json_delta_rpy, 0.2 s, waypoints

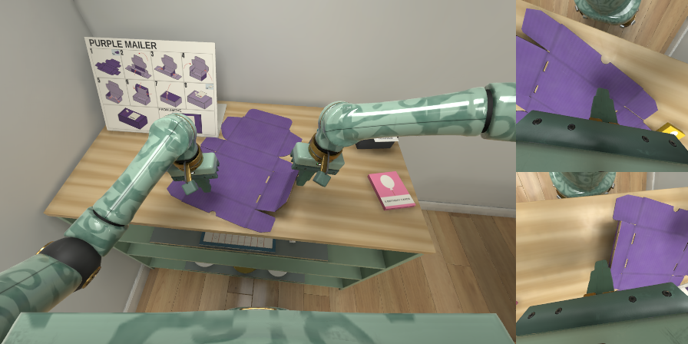R 447 -114 898, 0 22 -98, 0 98 22, 0. L 445 144 866, 0 -13 -99, 0 99 -13, 0. Base. Head 0 55. Camera 126 0 1398, 57 0 -82, 0 -100 0

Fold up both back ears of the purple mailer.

{"right": {"position": {"x": -0.8, "y": 26.1, "z": -42.0}, "rotation": {"roll": -2.5, "pitch": -0.2, "yaw": 0.0}}, "left": {"position": {"x": 0.2, "y": 51.4, "z": -6.1}, "rotation": {"roll": 0.4, "pitch": 0.6, "yaw": 0.0}}}
